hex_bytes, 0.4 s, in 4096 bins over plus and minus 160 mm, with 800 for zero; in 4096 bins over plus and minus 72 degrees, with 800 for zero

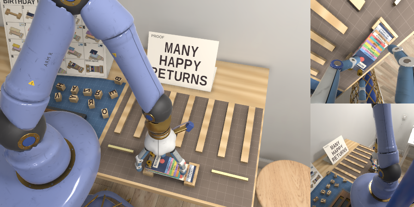R -38 833 448, 0 100 0, -12 -1 -99, 93, tips 0 -14 146, 65 37 147, -64 37 147. Base. Camera 896, -6 78 62, 100 7 0

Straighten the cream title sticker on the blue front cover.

7FB832763800800800591800800800800800800800800800800800800
